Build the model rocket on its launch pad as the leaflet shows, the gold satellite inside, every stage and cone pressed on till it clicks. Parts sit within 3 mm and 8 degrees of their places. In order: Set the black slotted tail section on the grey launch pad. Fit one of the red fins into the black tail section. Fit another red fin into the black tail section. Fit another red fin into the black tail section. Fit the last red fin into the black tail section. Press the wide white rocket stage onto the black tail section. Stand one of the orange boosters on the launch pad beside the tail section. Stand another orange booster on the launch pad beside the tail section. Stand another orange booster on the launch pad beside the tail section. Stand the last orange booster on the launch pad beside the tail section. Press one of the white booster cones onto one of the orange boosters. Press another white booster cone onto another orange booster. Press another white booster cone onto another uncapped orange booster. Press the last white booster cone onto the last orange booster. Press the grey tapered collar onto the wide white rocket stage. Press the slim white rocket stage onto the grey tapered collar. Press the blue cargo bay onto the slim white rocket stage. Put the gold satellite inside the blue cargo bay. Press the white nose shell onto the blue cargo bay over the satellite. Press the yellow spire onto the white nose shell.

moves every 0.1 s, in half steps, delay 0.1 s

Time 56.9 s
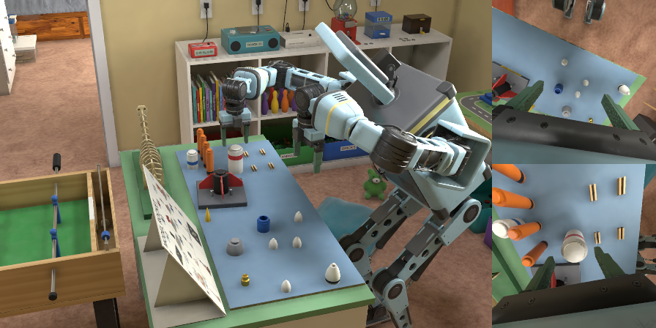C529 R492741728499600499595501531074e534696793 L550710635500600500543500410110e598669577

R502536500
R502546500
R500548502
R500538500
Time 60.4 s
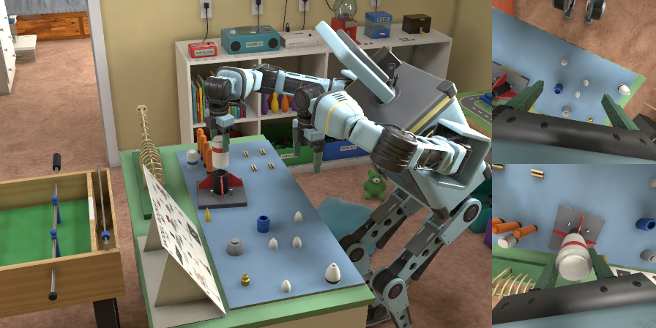C529 R481724684500600500563500422054e519686749 L550711635500600500543500410110e598668576

hold
hold
hold
hold
R500506500
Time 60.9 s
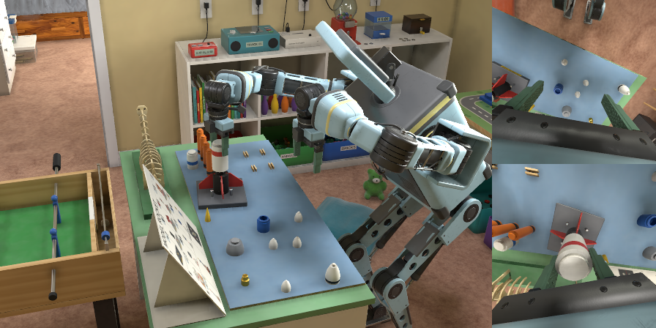C529 R481726683500600499562499421054e518687750 L550710635500600500543500410110e598668576

R500514500
R502518500
R502516500
R500514500
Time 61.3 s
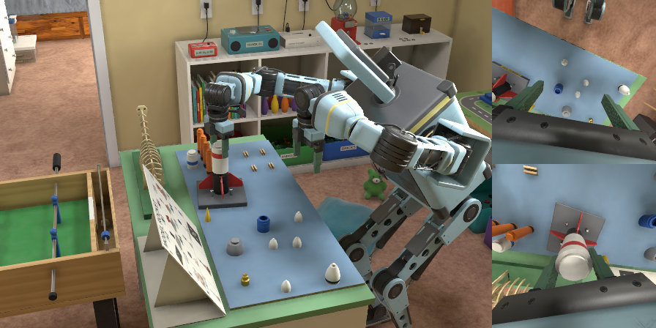C529 R481729683500600499562499421054e518688750 L550711635500600500543500410110e598668576

R500512500
R500508500
hold
R500504500502498500500
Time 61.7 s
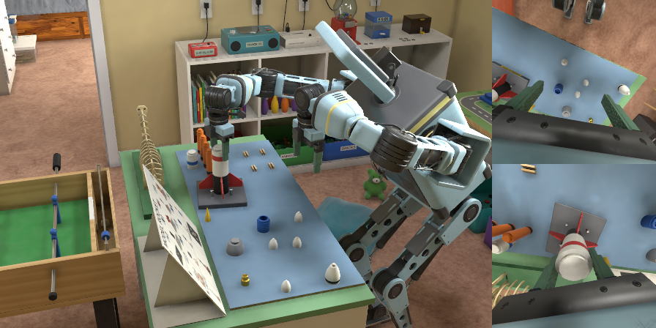C529 R481731683500600499562499421054e518689750 L550710635500600500543500410110e598668576

hold
R500504500500500500500
hold
hold
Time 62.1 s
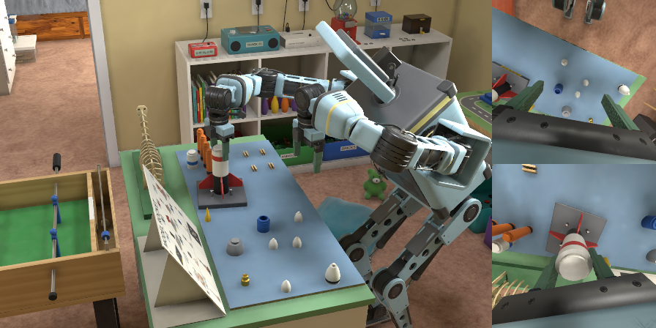C529 R481731683500600499562500422054e518689750 L550710635500600500543500410110e598668576

R500514500
R500524500e498504500
R500532500e500508504
R498538500e500512504
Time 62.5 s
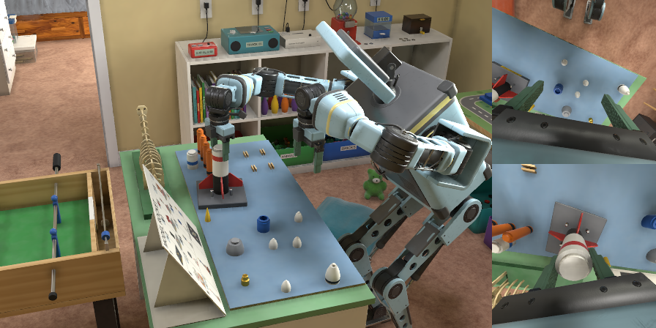C529 R481731683499600499562500422054e518689750 L551710635500600500543500410110e598668576

hold
R500538502
hold
hold
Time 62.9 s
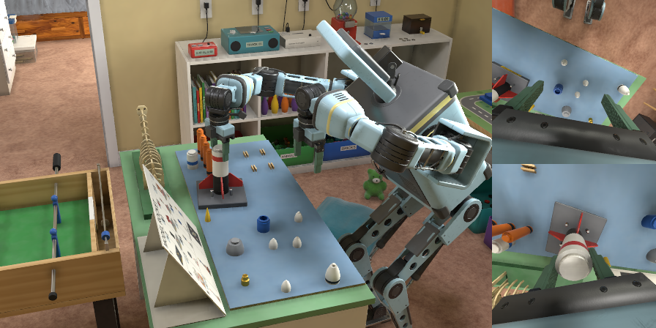C529 R481731683499600499562500422054e518689750 L551710635500600500543500410110e598668576

R500522500
R500508500
R500498500
R500490500
R500488500
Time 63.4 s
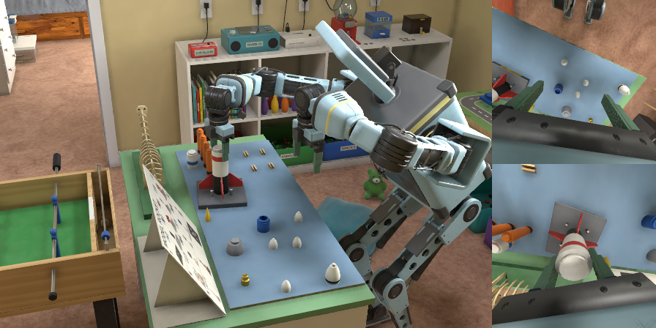C529 R481731683500600499562500422054e518689750 L550711635500600500543500410110e598668576

hold
hold
hold
hold
R500504500
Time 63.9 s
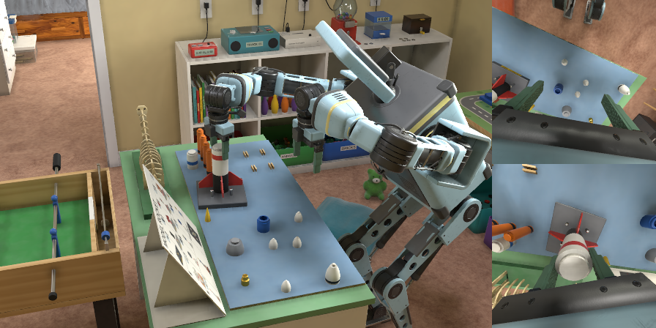C529 R481730683500600499562500422054e518688750 L550710635500600500543500410110e598668576

R500510500500500500520
hold
hold
hold
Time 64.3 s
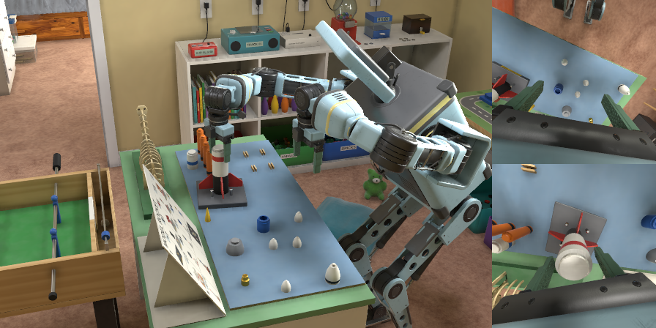C529 R481731683500600499562499422074e518689750 L550710635500600500543500410110e598668576

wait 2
R500478500
R500454500
R500436498
R499432506500506500500
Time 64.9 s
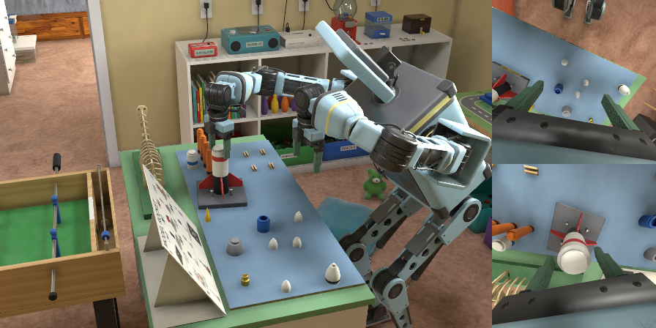C529 R481726683500600499562500422074e518687749 L550710635500600500543500410110e598668576

R490444537500532500500e506470515
R478462568500558500500e509480541
R474484584500568500500e510494554
R476504582500568500468e508502553
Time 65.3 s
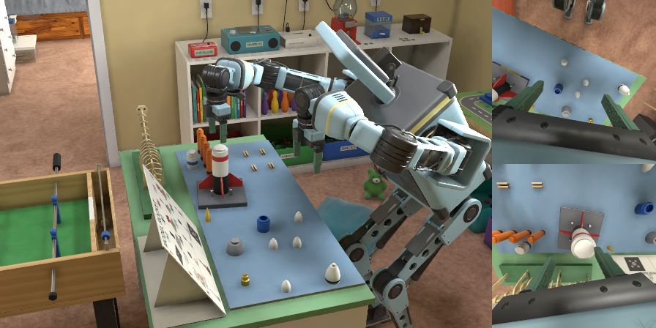C529 R478714691500600499543499409074e520681753 L550711635500600500543500410110e598668576

R477530578502568500500
R477550576502566500500
R480570570500560500500
R480576564500554500500
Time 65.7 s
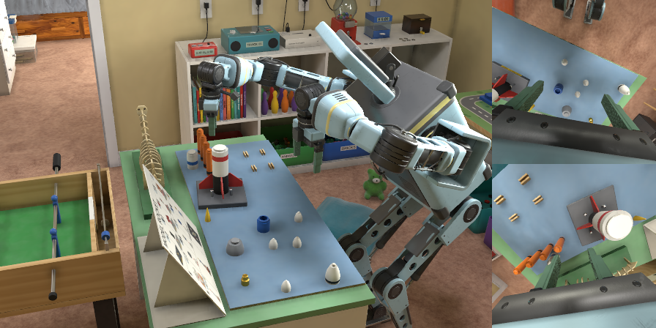C529 R473720708499600500492500400045e522684765 L550710635500600500543500410110e598668576

R484574552500544500500
R488566537500532502500
R493550521500518502500e506514519
R499534510500508500500
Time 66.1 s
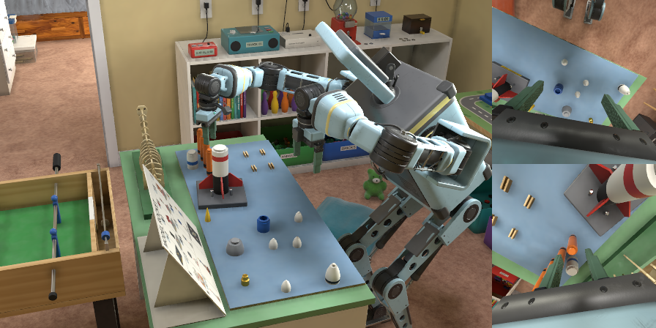C529 R469735719499600499459499409042e524692774 L550710635500600500543500410110e598668576

R500516504
R500506500
R500500500500500500500
hold
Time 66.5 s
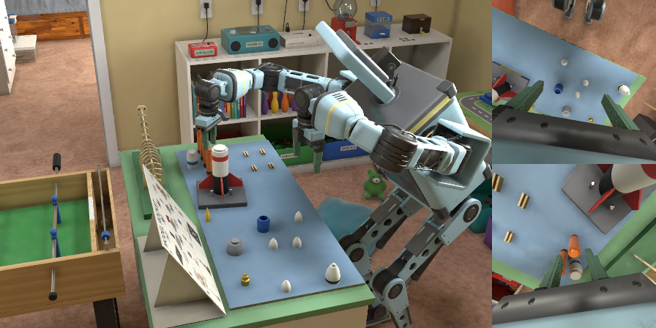C529 R469740721499600499456499410042e524693775 L550711635500600500543500410110e598668576

hold
R500518500
R500536500
R500538500
R500528500
